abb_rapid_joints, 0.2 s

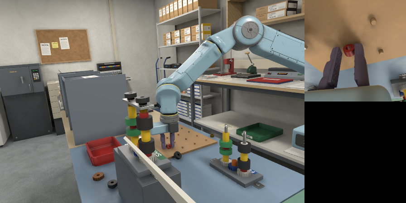R joints 32 57 11 74 -28 58 -114, 630 -278 24, 1 0 -100, -98 17 -1, 23. Torso joints 533. Camera 981 324 344, -42 -88 -22, -89 45 -8
MoveAbsJ [32.1,57.1,11.3,73.6,-27.8,58.2,-113.6], vmax, fine, tool0;
g_MoveTo 22.7;
Set_torso [533.2];

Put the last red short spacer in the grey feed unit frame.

g_MoveTo 30.5;
